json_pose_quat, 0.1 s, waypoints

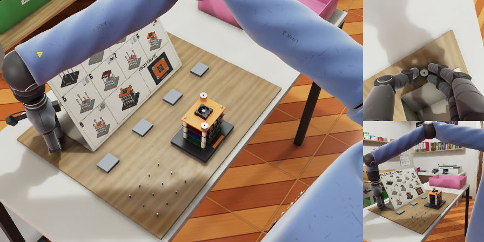R 758 313 32, 5 -7 -100, 97 -24 6, 20, tips 0 -22 177, 15 20 178, -15 21 178. Camera -79 463 1088, 51 -35 -78, -57 -82 0
{"arm": {"position": [0.758, 0.313, 0.032], "rotation": [0.043, 0.788, 0.614, -0.004], "gripper": 0.020, "thumb": [0.000, -0.022, 0.177], "index": [0.015, 0.020, 0.178], "middle": [-0.015, 0.021, 0.178]}}

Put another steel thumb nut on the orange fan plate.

{"arm": {"position": [0.758, 0.313, 0.031], "rotation": [0.043, 0.792, 0.609, -0.001], "gripper": 0.009, "thumb": [0.000, -0.015, 0.177], "index": [0.015, 0.015, 0.178], "middle": [-0.015, 0.014, 0.178]}}
